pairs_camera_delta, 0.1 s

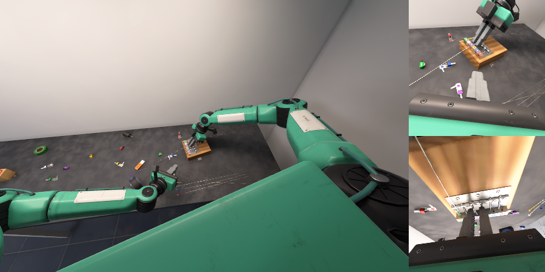R -86 51 835, -50 68 54, 37 73 -58, 10. L -147 158 685, 31 -36 88, 93 28 -22, 0. Base. Head -22 51. Camera 749, 0 -62 -78

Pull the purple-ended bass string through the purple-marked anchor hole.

R: position x=+0 y=-1 z=-1 grip=-10 | L: position x=+0 y=+0 z=+0 | base forward=+0 left=+0 turn_left=+0.0
